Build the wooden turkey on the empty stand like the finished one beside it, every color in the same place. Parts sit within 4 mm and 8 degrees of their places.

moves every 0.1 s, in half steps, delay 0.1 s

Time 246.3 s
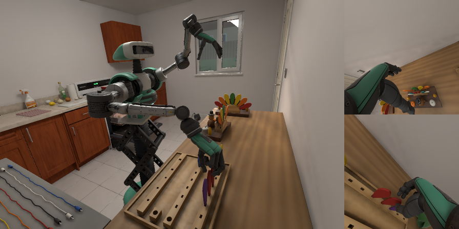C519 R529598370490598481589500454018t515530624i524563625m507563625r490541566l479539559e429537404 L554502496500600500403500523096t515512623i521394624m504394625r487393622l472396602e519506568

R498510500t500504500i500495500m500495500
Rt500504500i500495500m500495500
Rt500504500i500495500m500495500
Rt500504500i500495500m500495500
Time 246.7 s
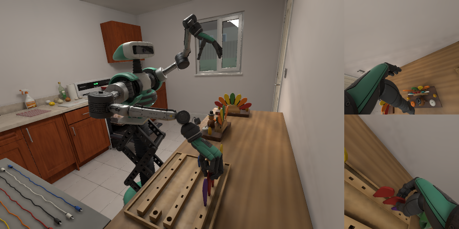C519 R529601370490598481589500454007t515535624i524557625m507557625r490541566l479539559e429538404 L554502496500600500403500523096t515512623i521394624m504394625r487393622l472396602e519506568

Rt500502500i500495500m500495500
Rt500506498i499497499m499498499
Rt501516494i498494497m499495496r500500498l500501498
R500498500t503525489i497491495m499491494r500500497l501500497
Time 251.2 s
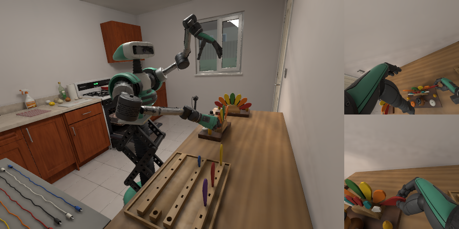C519 R559600475544567560582497443000t516538624i524553625m507554625r490543556l478542551e454544409 L554502496500600500403500523096t515512623i521394624m504394625r487393622l472396602e519506568

R503504506e510494503
R503504508
R503506508
R505504507
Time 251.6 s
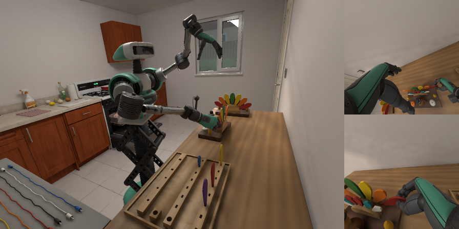C519 R560601476543568560582499443000t516538624i524553625m507554625r490543556l478542551e456543409 L554502496499600500403500523096t515512623i521394624m504394625r487393622l472396602e519506568

R505504507
R505504507
R505504507
R505506507
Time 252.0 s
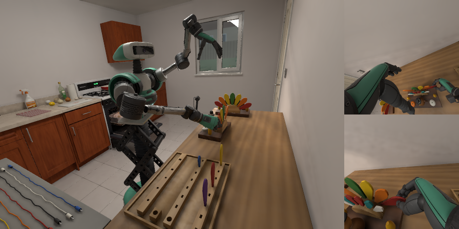C519 R561602478543568560582499443000t516538624i524553625m507554625r490543556l478542551e458544410 L554502496500600500403500523096t515512623i521394624m504394625r487393622l472396602e519506568

R505506507t504523490i496488495m498487493
R503504508
R503504510
R505504509
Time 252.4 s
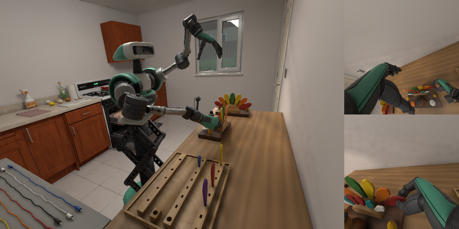C519 R562603479543568560582499443000t516538624i523554625m508553625r490543556l478542551e460545411 L554502496500600500403500523096t515512623i521394624m504394625r487393622l472396602e519506568

R505504509
R505504507
R503504506
hold
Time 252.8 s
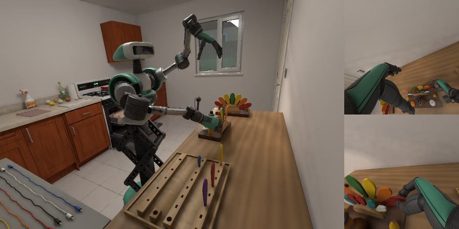C519 R563604481543568560582499443000t516538624i523553625m508553625r490543556l478542551e462545412 L554502496500600500403500523096t515512623i521394624m504394625r487393622l472396602e519506568

hold
R500498500t502518493i499491496m497490494
Rt501506498i500497499m499497498
Rt500499500i500501500m501500500
Rt500499500i499501500m501501500
Rt500498500i499502500m501502500
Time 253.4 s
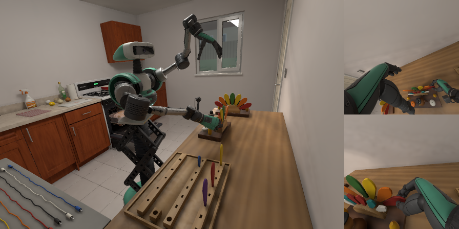C519 R563604481543568560582499443003t516536624i523555626m509554625r490543556l478542551e462545412 L554502496500600500403500523096t515512623i521394624m504394625r487393622l472396602e519506568

Rt500498500i499502500m500502500
R498498498t500495500i500507500m500507500r500499501l500499501
R495496495t500489500i501512500m500512500r501497503
R490488485t499491500i501510500m499511500r500498506l501498505
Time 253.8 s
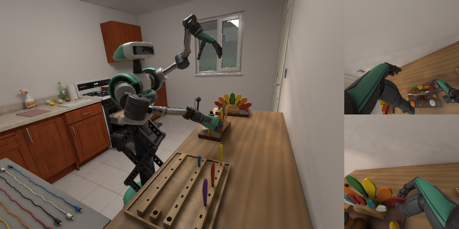C519 R562604481543568560582499443012t516533624i522560625m509559625r490542556l478541551e462545412 L554502496499600500403500523096t515512623i521394624m504394625r487393622l472396602e519506568

R485482476t499495500r500499504l501499504
R480478468m498502500r500500503
R477476462i500501500r500500502l501499503
R477474456500500502500r500500502
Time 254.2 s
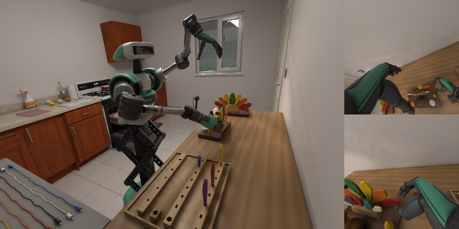C519 R559600475543568559582499442028t515525624i523568626m507568625r490540562l478540555e456544410 L554502496499600500403500523096t515512623i521394624m504394625r487393622l472396602e519506568

R477472446498498502500r500500502l501499503e450474484
R477470430495496505500r500500502l500500502e444468485
R478470416491496507500r500500502
R477472406491496507500r500500502
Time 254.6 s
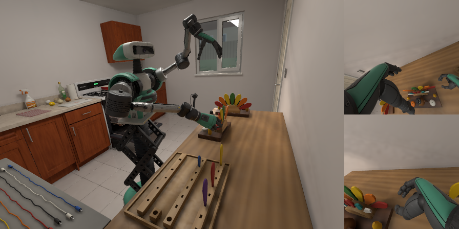C519 R554595462540571558583499444028t515526624i523568626m507568625r490540564l479538559e446539406 L554502496499600500403500523096t515512623i521394624m504394625r487393622l472396602e519506568

R474474402491496507500
R474478400489496507500
R476482400489494507500
R476488402489494507500
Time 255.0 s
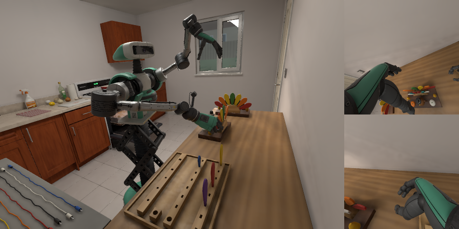C519 R549590441536577554584499446028t515526624i523568626m507568625r490540566l479539559e432537404 L554502496499600500403500523096t515512623i521394624m504394625r487393622l472396602e519506568

R474492400489494507500
R474496400487494508500
R474498398487496508500
R476498398489496507500
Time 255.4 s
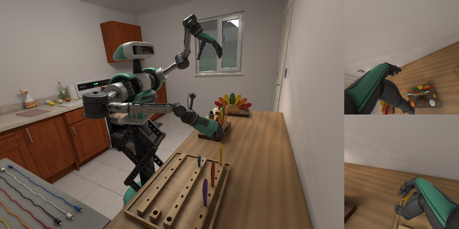C519 R544588420530583548586499449028t515526624i523568626m507568625r490540566l479539559e424538405 L554502496499600500403500523096t515512623i521394624m504394625r487393622l472396602e519506568

R476496398489496507500
R476494400489494507500
R476496400489494507500
R476496402489496505500
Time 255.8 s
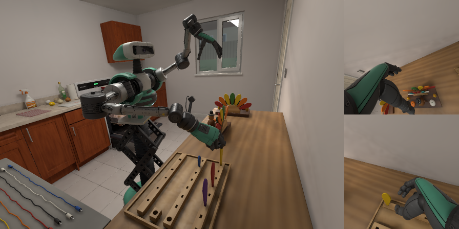C519 R538588398524587542587500451028t515526624i523568626m507568625r490540566l479539559e422538405 L554502496500600500403500523096t515512623i521394624m504394625r487393622l472396602e519506568

R479498410489496505500
R484506435491498505500
R491514461
R496512482496500502500
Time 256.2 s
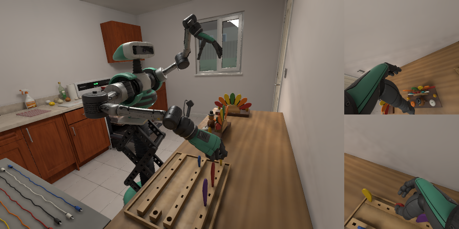C519 R534589381519591537588500453028t515526624i523568626m507568625r490540566l479539559e424538405 L554502496500600500403500523096t515512623i521394624m504394625r487393622l472396602e519506568

R497506494
hold
R500500500
hold
R500502500t500502500i500497500m500498500
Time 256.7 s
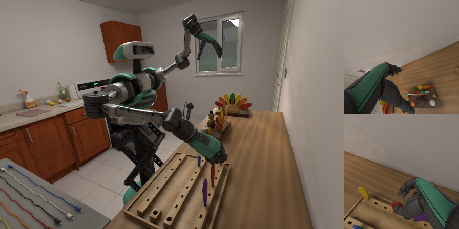C519 R534590379519591536588500453028t515526624i523568626m507568625r490540566l479539559e425538405 L554502496500600500403500523096t515512623i521394624m504394625r487393622l472396602e519506568

R500516500t500504500i500495500m500496500
R502532498i500495500m500496500
R502542498498502498500t500504500i500494500m500495500
R500542498t500503500i500494500m500495500
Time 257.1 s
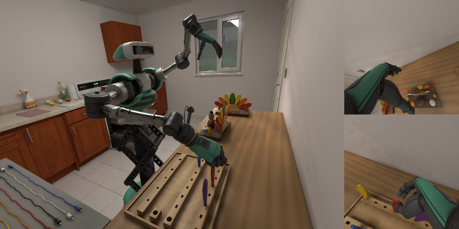C519 R534594379519591536588500453020t515529624i523563626m507564625r490540566l479539559e425538404 L554502496500600500403500523096t515512623i521394624m504394625r487393622l472396602e519506568

R500534500t500503500i500494500m500495500
R500522500t500503500i500494499m500495500
R500510500t500503500i500494499m500495500
Rt500504500i500495500m500495500
